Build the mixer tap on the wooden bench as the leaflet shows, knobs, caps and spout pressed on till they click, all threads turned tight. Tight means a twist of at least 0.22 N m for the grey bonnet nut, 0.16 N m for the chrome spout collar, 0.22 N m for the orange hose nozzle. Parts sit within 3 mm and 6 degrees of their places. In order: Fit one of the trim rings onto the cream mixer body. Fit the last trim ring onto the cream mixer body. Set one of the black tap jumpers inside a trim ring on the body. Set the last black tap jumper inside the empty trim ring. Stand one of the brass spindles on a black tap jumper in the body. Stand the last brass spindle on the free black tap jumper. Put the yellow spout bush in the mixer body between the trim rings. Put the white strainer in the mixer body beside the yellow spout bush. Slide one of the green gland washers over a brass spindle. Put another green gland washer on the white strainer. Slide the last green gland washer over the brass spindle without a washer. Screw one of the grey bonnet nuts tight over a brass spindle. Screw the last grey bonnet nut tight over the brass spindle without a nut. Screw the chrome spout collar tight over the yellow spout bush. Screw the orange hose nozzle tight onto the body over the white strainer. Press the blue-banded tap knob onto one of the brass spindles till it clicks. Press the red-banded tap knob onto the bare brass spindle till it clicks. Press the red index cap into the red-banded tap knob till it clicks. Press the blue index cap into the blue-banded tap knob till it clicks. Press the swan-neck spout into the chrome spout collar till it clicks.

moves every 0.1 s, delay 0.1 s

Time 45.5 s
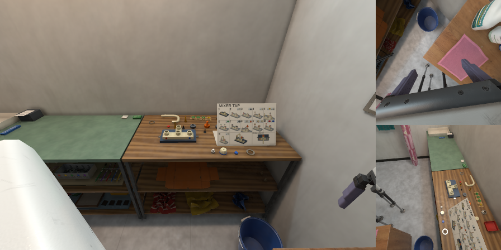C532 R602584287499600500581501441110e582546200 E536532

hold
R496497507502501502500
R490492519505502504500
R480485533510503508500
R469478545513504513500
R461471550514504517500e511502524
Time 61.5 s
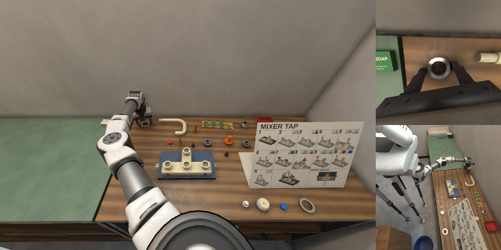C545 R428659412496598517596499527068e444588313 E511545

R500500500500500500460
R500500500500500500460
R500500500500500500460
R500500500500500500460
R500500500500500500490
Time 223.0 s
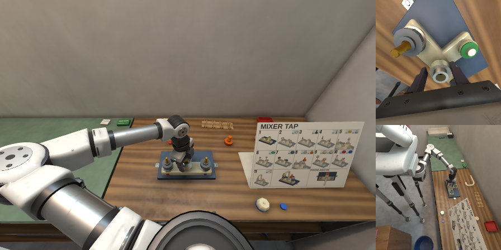C545 R495642331511599496535499593056e420561280 E511545

R500500498500441502500e500492496
R500501498500441502500
R500500498499441501500
R501500499499442501500
R501500499499442501500
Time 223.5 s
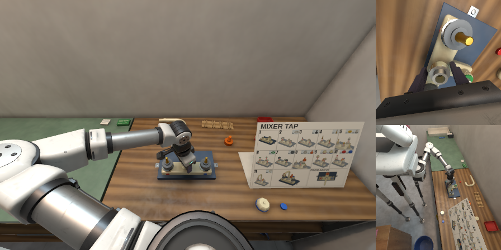C545 R495642330506600507427500568056e421555279 E511545

R501500500498441501500
R501500500498441500500
R501500500498441500500
R502500500499441499500e503503508
R502500501499441499500
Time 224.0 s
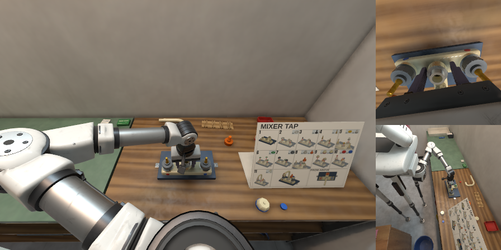C545 R496642330499600505405501469056e424554284 E511545

R501501501499442499500
R501501502499442498500
R501500503499441498460
R500500503499441498460
R499500502500446498460
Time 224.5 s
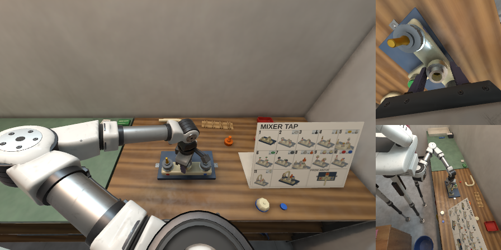C545 R496642331499600502472501404056e424555286 E511545

R499500501500466499500
R500500500500487500500
R501500500500498500490
R501500500500504500490
R501500500500523500490
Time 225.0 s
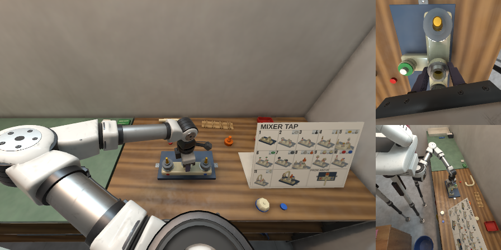C545 R496642331500600501523501403046e424554286 E511545

R501500500500544500500
R501500500500555500500
R501500499500558500500
R501500499500558500500e500504500
R501500499500558500500
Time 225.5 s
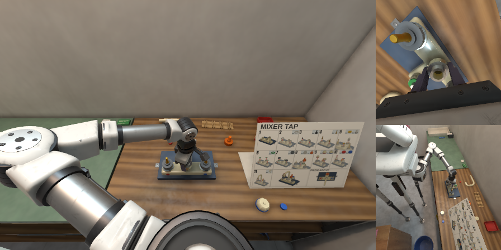C545 R496643331501600501444501417046e424556285 E511545

R501500499500558501500
R500500498500558501500
R500500498499558501500e499506501
R500500498499558501500
R500500498499558501500
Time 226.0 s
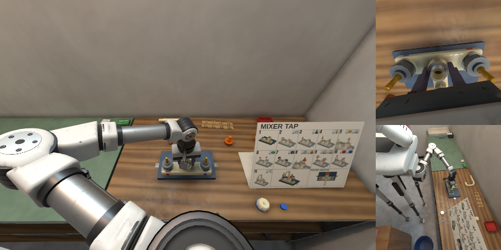C545 R496642332501600501400501507046e423558285 E511545

R499500498499558501500
R499500498500558501500
R499500498500558501500
R499500499500558501500
R499500499500558501500
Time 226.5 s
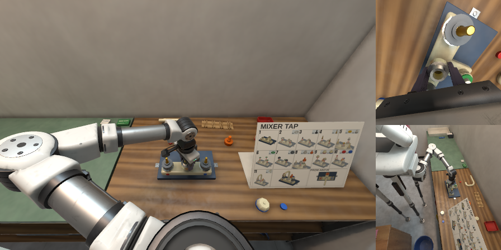C545 R497642331502600501456500590046e423558285 E511545

R498500499500558501500
R498500499501558501500
R498500500501558501500
R498500500501558501500
R499500500501558501500
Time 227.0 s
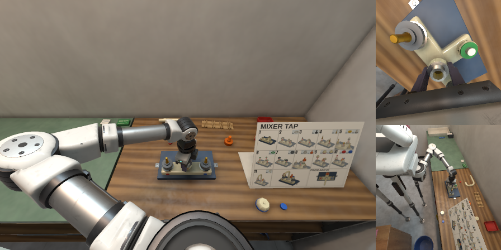C545 R497643331501600500555499583046e423559285 E511545

R499500500501558501500e498504499
R499500501501558500500
R499500501501557500500
R499500501501557500500
R500500501500557500500
